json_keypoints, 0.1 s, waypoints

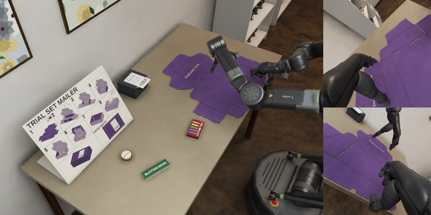R 398 -28 71, 19 0 -98, 98 0 19, 32, tips 16 13 112, 16 77 108, 6 43 74, -10 40 66, -21 39 60. L 632 6 102, 16 0 -99, -18 98 -3, 96, tips 15 12 123, 21 -106 124, 4 -106 125, -13 -107 122, -28 -104 102. Base. Camera 170 1196 1089, 38 -57 -73, -83 -55 0
{"right": {"points": [376.0, -28.7, 188.7, 372.8, -28.3, 65.9, 424.2, -28.1, 75.7], "thumb": [15.5, 13.0, 111.7], "index": [16.2, 77.4, 108.0], "middle": [6.1, 43.4, 74.1], "ring": [-9.5, 40.1, 66.3], "little": [-21.0, 38.7, 59.9]}, "left": {"points": [612.8, 6.2, 220.2, 621.0, 63.4, 100.1, 642.1, -50.6, 103.3], "thumb": [15.0, 12.0, 123.1], "index": [21.1, -105.7, 124.2], "middle": [4.0, -106.2, 125.3], "ring": [-12.6, -106.9, 121.5], "little": [-28.2, -104.4, 102.2]}, "base": [0.0, 0.0, 0.000]}

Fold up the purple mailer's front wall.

{"right": {"points": [374.7, -28.7, 178.4, 376.7, -28.5, 56.4, 420.3, -27.9, 65.2], "thumb": [15.5, 20.0, 113.7], "index": [17.2, 69.4, 106.0], "middle": [6.1, 43.4, 72.1], "ring": [-9.5, 40.1, 64.3], "little": [-21.0, 39.7, 57.9]}, "left": {"points": [613.6, 7.4, 210.3, 620.6, 63.3, 89.6, 642.4, -50.5, 93.8]}, "base": [0.3, 0.0, 0.000]}
